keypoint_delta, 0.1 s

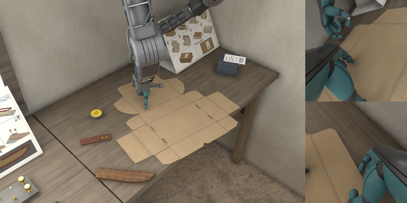R -22 939 1324, 30 86 -42, -87 42 24, 29, tips 16 17 107, 16 77 108, 6 44 74, -10 40 66. L -30 954 1146, -1 100 1, 9 1 -100, 73, tips 15 14 122, 16 -105 124, 6 -43 74, -10 -40 66. Base. Camera 966, 1 65 76, 100 -1 0

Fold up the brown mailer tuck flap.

R506498493481522523486510525t500500500i500499500m500500500r500500500 L501511498498499513501501483t502479505i501514503m500500500r499500500 B500500500
